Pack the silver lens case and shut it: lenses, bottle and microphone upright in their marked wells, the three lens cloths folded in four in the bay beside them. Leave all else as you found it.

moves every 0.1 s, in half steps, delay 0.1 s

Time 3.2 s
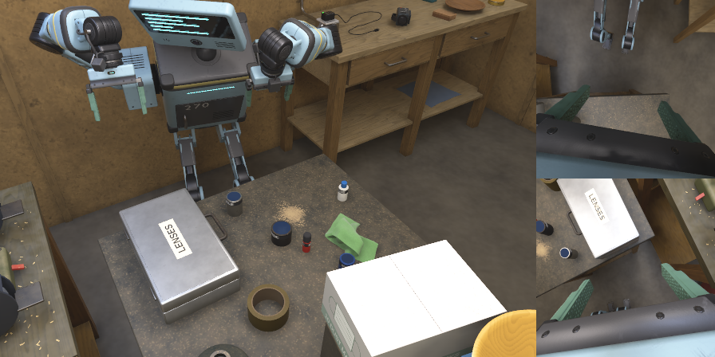C540 R401655497511593464404500471110e337626563 L496670541490593534596500529110e543641584

L502504510510498503500e497492503
hold
hold
hold
B501500501
B508499504
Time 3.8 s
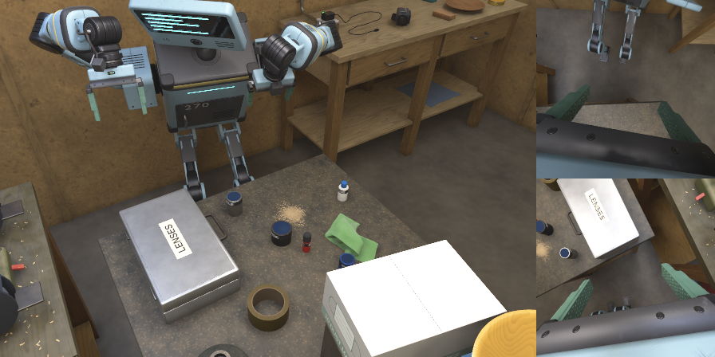C540 R401656497511593464404500471110e337626563 L497671543487591540596500530110e542639585

L500500500 B519497511
B532495519
B544494525
B553493530
B559492534
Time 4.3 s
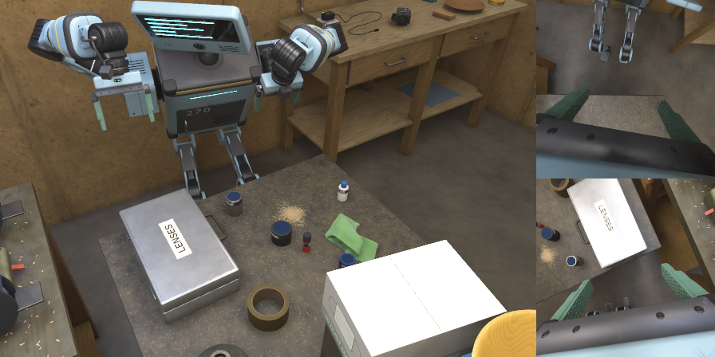C540 R410655483513593465406500466110e343626545 L503670534485591539594500535110e547639578

B561492536
B561492535
B558492533
B552493530
B543494526
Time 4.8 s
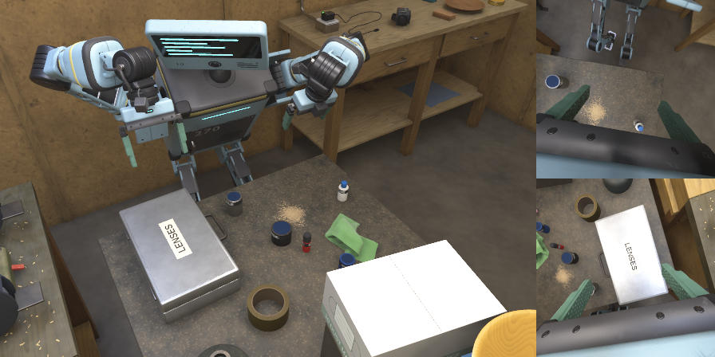C540 R438656448517593467411500454110e363625501 L524671511480591537588500547110e561639561

B533495520
B521497512
hold
hold
hold
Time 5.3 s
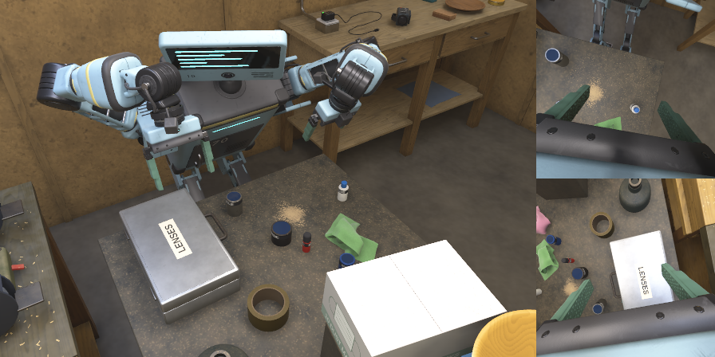C540 R453656433519593469414500449110e375625482 L535671501478590536585500552110e569639554

hold
hold
hold
hold
hold
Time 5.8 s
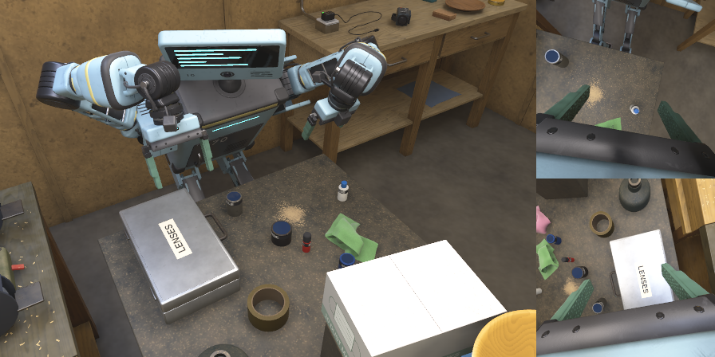C540 R453656434519593468414500449110e374626482 L535671502478591536585500552110e568639554

R504516508502500501460
R508534519503500503460
R513550529505500504460
R515560535507500504500
R515566538509500505460
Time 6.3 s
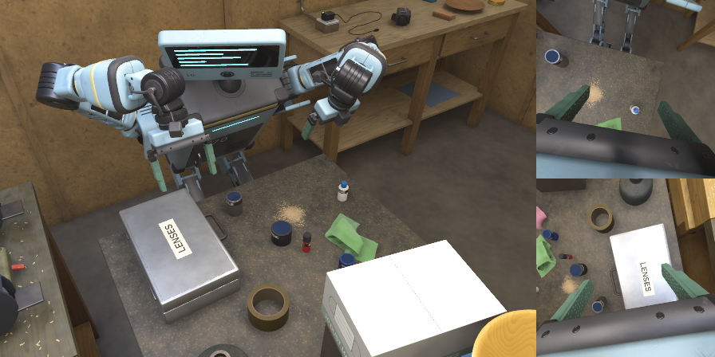C540 R454662438517594470414500449106e374626482 L534670502478591536585500552110e568639554

R517566540509500505460
R517566540509500505460e510510485
R515566538507500504461e509520474
R517566537507498504500e511518473
R517566537509498505500
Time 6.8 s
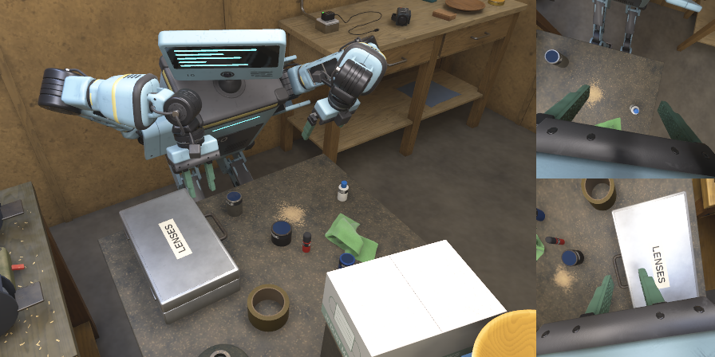C540 R459681448513596477414500449034e376629478 L535670502478591536585500552110e568639554

R517566540509500505500e522510479
R515564538507500504500e520520472
R513550529506500502500e516518477
R508534519503500503500e514510486
R504518511502500501500e508504494
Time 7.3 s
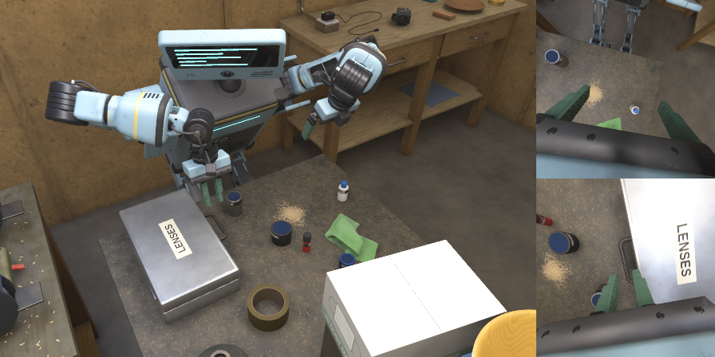C540 R463698458510598484414500449024e382632472 L535671502478591536585500552110e568639554

Re501500498
hold
hold
hold
R501504498
R500508497
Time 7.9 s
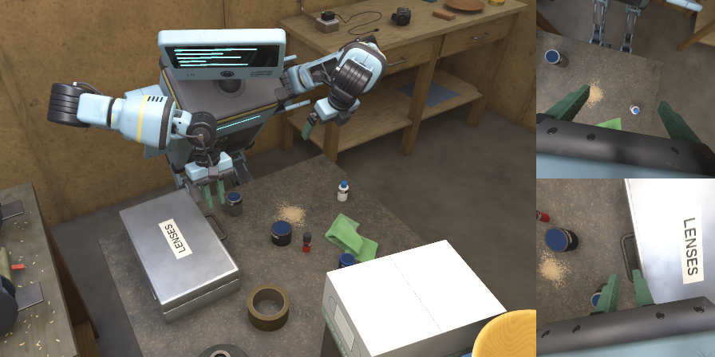C540 R464700459509598485414500448024e383632471 L534670502478591536585500552110e568639554

R500512497
R501512498
R501512498
R501510498e502512491
R500510497e499514489
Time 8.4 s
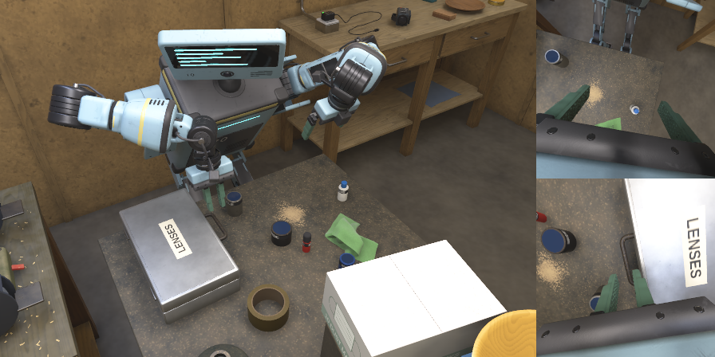C540 R464703458509598485414500449024e383633470 L534670502478591536585500552110e568639554

R500510497e499512492
R501512498e501510493
R501512498e502510491
R501510496e502510491
R500510497
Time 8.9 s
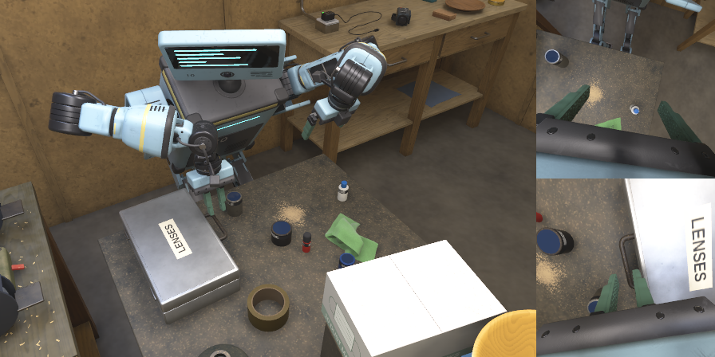C540 R464706458509598485414500449024e383636468 L534670502478591536585500552110e568639554

R501512498
R501510498
R500510497
R500512497
R501512498
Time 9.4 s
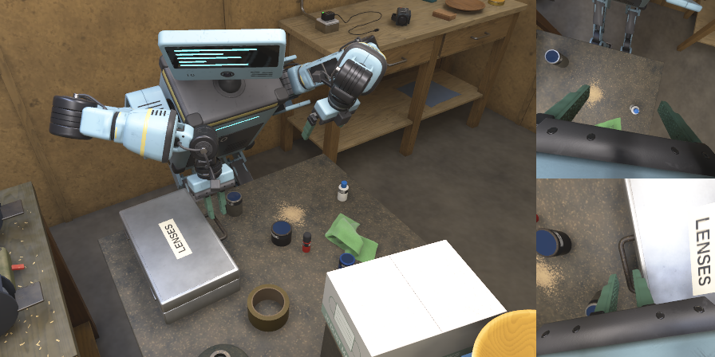C540 R464709457509598485414500448024e384638466 L535670502478591536585500552110e568639554

R501512498502500501500
R501512498
R501510498
R501510498
R500512497
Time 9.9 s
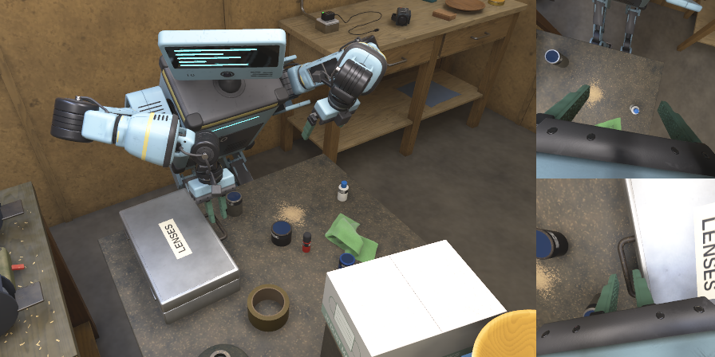C540 R464712457509599485414500448024e385639465 L534670502478591536585500552110e568639554

R500512497
R501510498
R501510498
R501512498
R501512498
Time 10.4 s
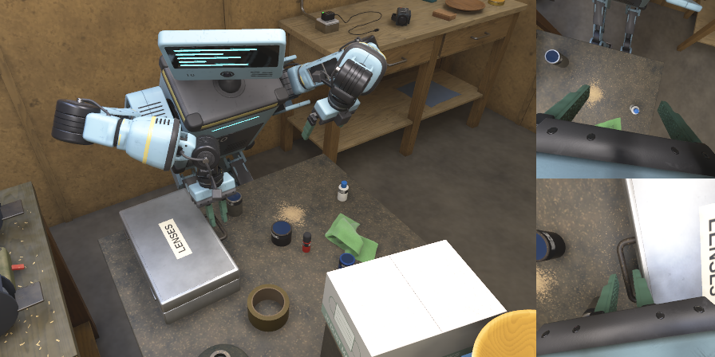C540 R465715456508599485414500449024e386640465 L534670502478591536585500552110e568639554

R501510498
R501510498
R501512498
R501512498
R500508500
